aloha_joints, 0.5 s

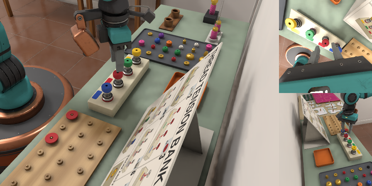R joints -15 1 103 0 76 130, 640 151 118, 0 0 -100, 90 -43 0, 39. Camera 1079 -226 536, -50 54 -68, 72 70 2
[-0.254, 0.012, 1.806, 0.004, 1.318, 2.267, 0.36]

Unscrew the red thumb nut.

[-0.255, 0.020, 1.841, -0.003, 1.282, 2.270, 0.36]
